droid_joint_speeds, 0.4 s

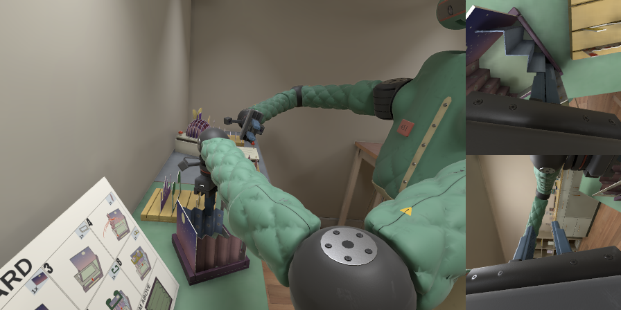R joints 71 71 -85 128 -3 34 -29, 579 -143 309, 0 100 1, 28 1 -96, 30. L joints 75 30 -86 106 -104 90 -129, 705 -4 98, 0 0 -100, -44 -90 0, 0. Torso joints 714. Camera 694 681 519, -6 -94 -33, -100 3 8

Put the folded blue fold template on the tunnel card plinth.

[0.20, -0.08, -0.14, -0.14, -0.29, 0.16, 0.15, 0.78, -0.02, 0.00, 0.03, 0.00, -0.01, 0.03, 0.37, 0.87, -0.003]
